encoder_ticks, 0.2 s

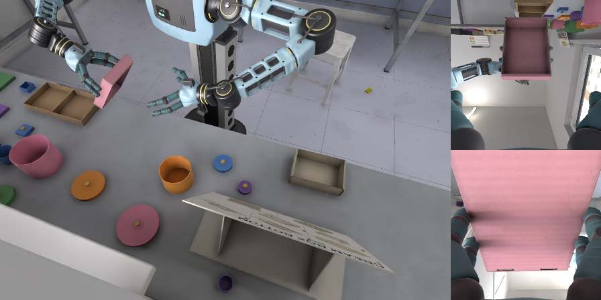R joints 81 50 -82 103 -48 61 26, 432 -30 199, -20 80 -57, -97 -24 0, 112, tips 19 -66 130, 19 69 130, -19 68 130, -19 -65 129. L joints 37 97 -59 128 -5 40 -17, 380 166 201, 24 -95 -22, 97 24 0, 112, tips 19 84 120, 19 -83 120, -19 -83 120, -19 83 121. Torso joints 656. Base. Camera 790 680 781, -47 -32 -82, -56 83 -1
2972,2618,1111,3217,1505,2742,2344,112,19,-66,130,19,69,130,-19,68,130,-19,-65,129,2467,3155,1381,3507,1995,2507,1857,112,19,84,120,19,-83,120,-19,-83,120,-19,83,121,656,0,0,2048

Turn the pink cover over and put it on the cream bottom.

3123,2573,1027,3230,1329,2862,2509,104,19,-55,133,19,47,136,-19,47,136,-19,-40,133,2509,3281,1427,3524,1914,2589,1999,112,19,84,121,19,-83,120,-19,-84,119,-19,83,121,656,0,0,2048
